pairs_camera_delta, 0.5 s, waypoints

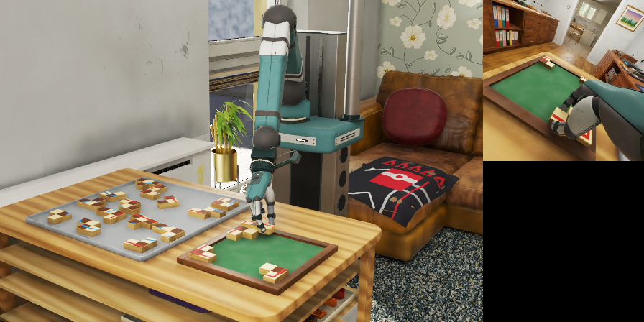R 66 164 1537, 24 96 10, -56 22 -80, 13, tips 15 27 124, 16 68 125, 6 44 65. Base. Camera 610, 0 -96 -27

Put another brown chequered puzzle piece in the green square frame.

position x=-1 y=+6 z=+2 grip=-13 thumb thumb_x=+0 thumb_y=+4 thumb_z=-1 index index_x=+1 index_y=-5 index_z=-1 middle middle_x=+0 middle_y=+0 middle_z=+0 | base forward=+0 left=+0 turn_left=+0.0
